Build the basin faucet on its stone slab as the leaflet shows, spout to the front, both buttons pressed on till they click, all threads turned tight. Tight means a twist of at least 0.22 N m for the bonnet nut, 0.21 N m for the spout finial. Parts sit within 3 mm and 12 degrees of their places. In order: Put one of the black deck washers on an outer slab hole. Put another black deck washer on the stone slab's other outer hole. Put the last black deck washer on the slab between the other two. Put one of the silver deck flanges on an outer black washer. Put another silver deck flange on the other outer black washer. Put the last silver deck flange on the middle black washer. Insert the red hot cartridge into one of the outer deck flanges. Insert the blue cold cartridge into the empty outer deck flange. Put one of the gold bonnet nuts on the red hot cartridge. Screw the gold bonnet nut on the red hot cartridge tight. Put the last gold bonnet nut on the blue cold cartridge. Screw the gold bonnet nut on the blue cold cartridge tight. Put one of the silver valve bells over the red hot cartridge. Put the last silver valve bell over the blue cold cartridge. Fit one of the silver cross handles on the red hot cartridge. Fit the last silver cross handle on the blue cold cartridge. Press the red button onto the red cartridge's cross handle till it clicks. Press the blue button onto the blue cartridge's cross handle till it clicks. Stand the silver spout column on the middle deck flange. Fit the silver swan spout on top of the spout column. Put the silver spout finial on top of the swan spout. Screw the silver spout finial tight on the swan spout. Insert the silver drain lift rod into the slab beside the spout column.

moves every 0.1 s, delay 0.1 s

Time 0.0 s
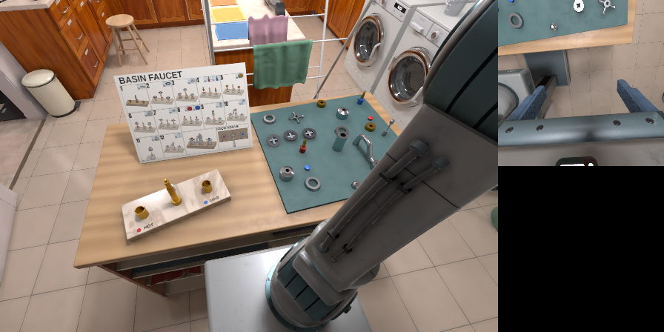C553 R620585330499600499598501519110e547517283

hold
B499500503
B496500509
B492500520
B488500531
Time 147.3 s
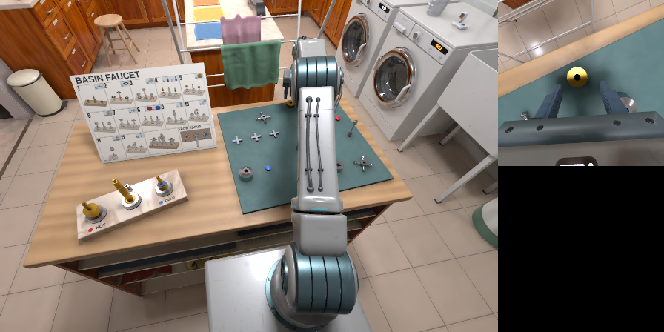C553 R549655454502598519599500490058e536571359

R500500500501500500500
hold
hold
R495508504
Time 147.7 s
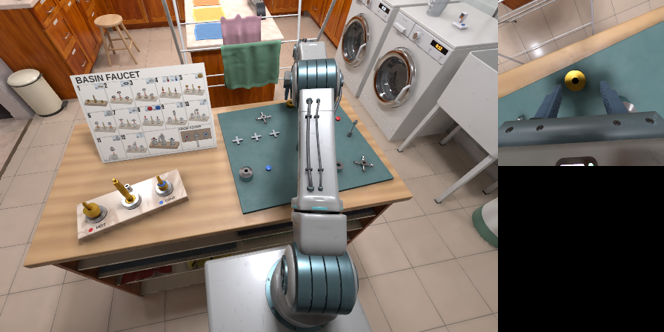C553 R550656455502598520600500490058e537572360

R492517507
R493522506
R497518503500500500489
R500510501
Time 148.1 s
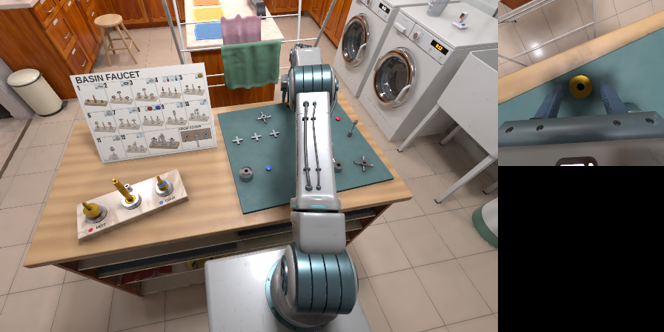C553 R547661456502598520600500490058e536577362

R500505501
hold
hold
R500499500500500500460
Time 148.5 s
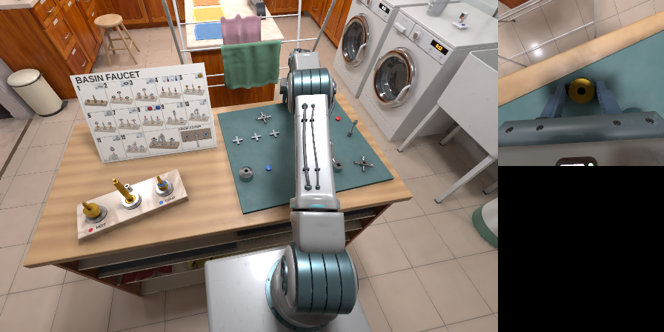C553 R547664457502598520600500490047e536579363

R500500500500500500460
R500500500500500500490
R500500500500500500490
R500500500500500500490
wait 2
R500490499
R498479497
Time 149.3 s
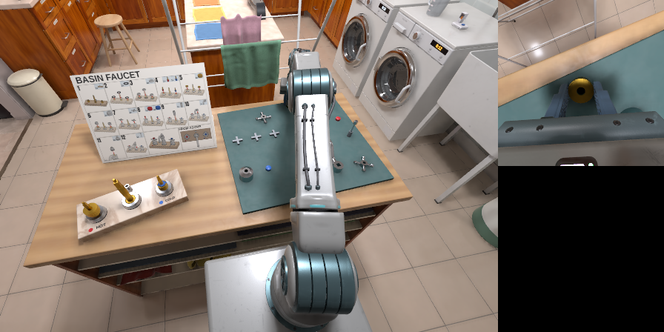C553 R547664457502598520600500490038e536579363

R487474487501498500500
R474477475500495500500
R464481466500494499500e477454476
R460487461499493499500e475458474
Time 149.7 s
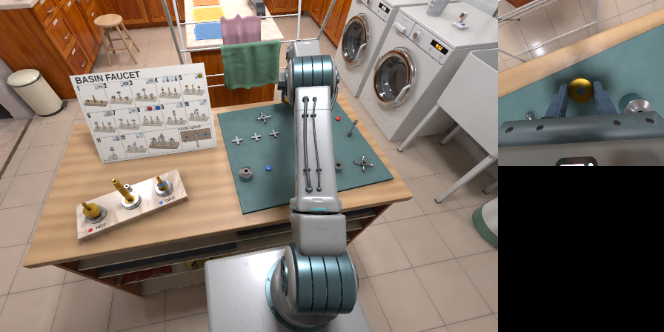C553 R542655452501598521600501493038e533567357

R459490460499493500500
R460491461499493500500
R460490461500493500500
R459491460500493500500
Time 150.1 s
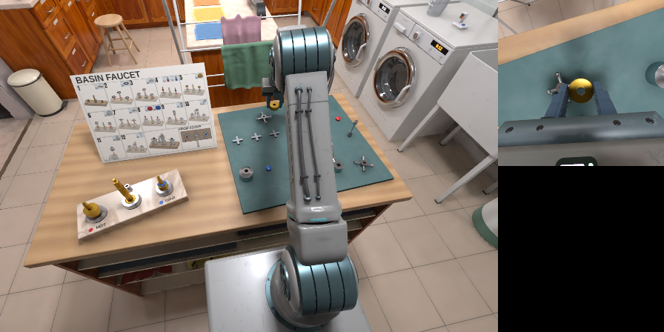C553 R525651435500598520600500504038e523550346

R459490460499493500500
R459490461499493500500
R459491461499493500500
R460491460500493500500
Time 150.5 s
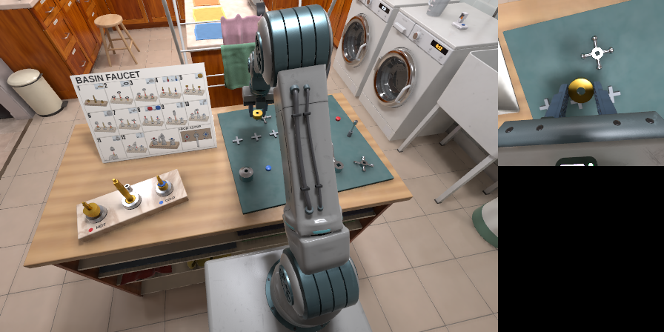C553 R507646418497598520599500514038e517539334

R460491461500493500500
R460490461499493500500
R459490461499493500500
R459491460500494500500
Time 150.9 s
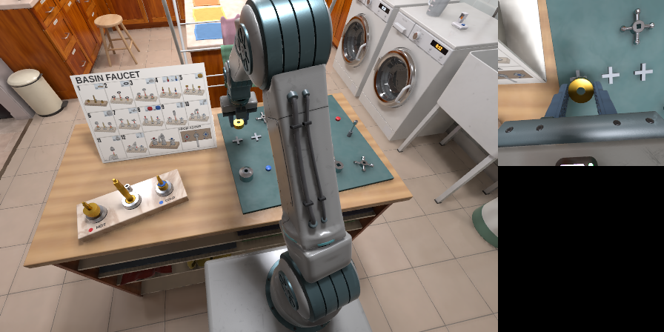C553 R490643401496598520597499524038e512532322

R459491460500493500500
R460491461499493500500
R460490461499493500500
R459490461500493500500
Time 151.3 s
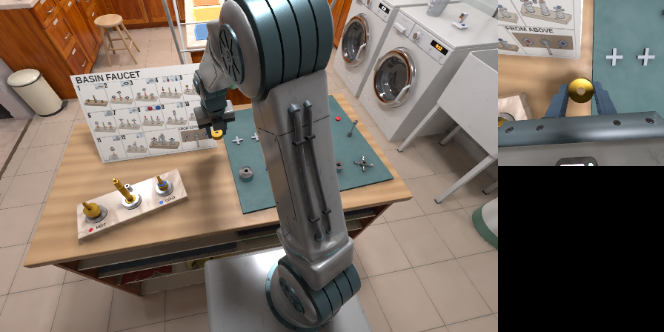C553 R473639384494598519594499534038e508527311

R459491460500493500500
R460491461500493501500
R460491461499493501500
R460490460499493500500
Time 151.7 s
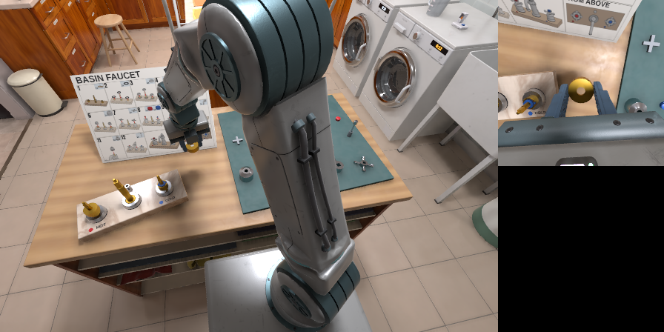C553 R456635368492598519590499543038e505524302

R459491460500493500500
R461494462500493500500
R471506472500495500500
R482520483500497500500
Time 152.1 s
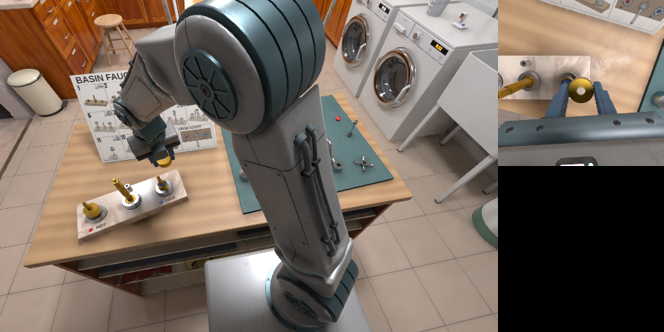C553 R439631351490598517585499552038e502523296

R492526492
R497522497
R500513500
hold
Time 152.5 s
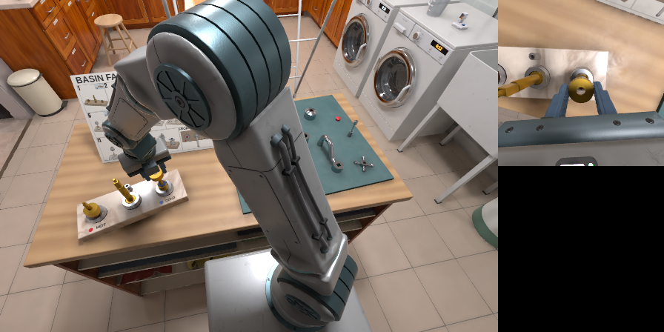C553 R434640346490598517584499555038e496526297

hold
hold
R501501500
R501503500500500501500
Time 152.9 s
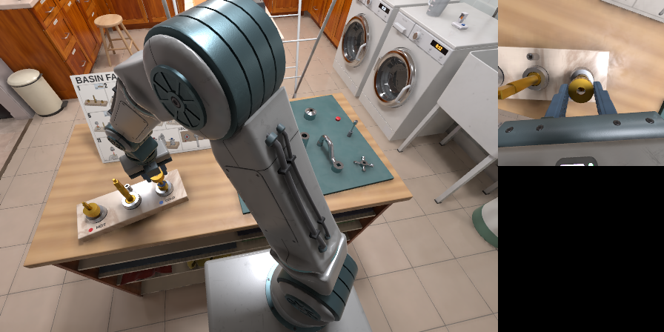C553 R434642346490598517584499555038e495527298

R501504500
R500505500500500501500
R500505500
R500505500
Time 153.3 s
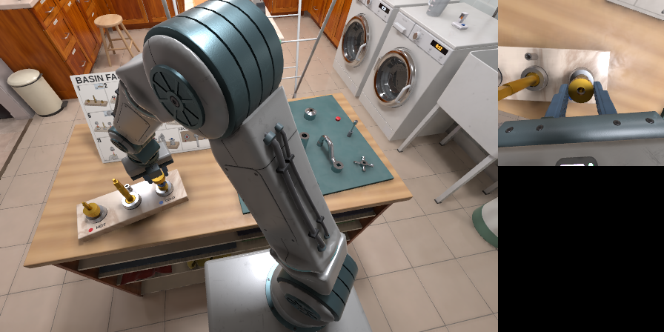C553 R434644346488598517584500555038e495527298

R500504500
R500505500
R500505500
R500505500
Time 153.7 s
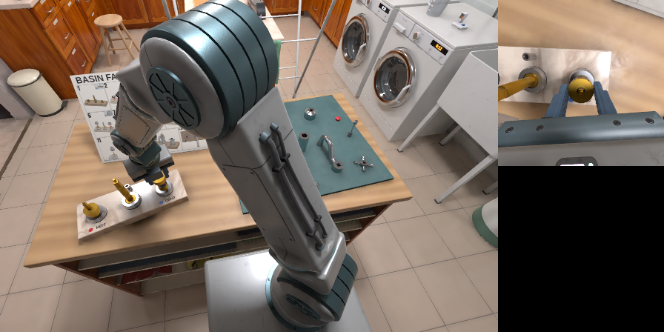C553 R434646346488598517584500555038e494528299

R501505500
R501505500
R501505500
R500505500
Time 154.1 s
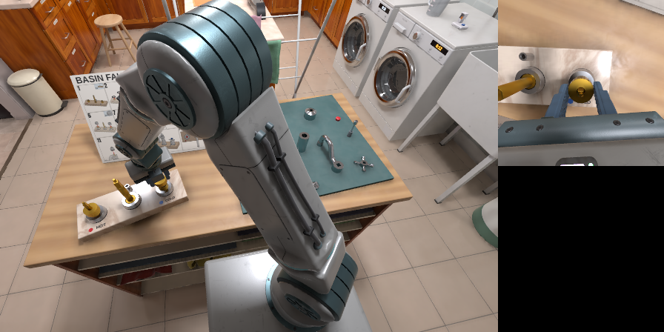C553 R434648346488598517584500555038e492528300

R500504500
R500504500
R500505500
R500505500
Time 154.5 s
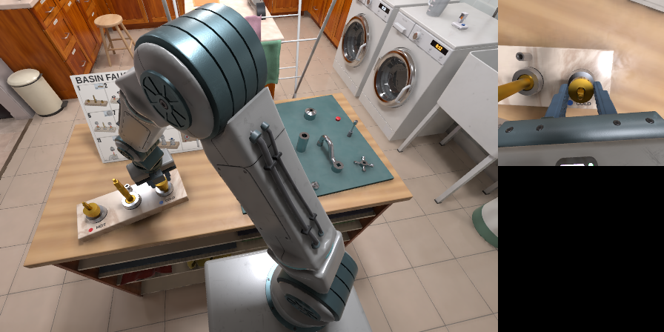C553 R434650346488598517584500555038e491529301

R500504500
hold
hold
R500501500500500500511
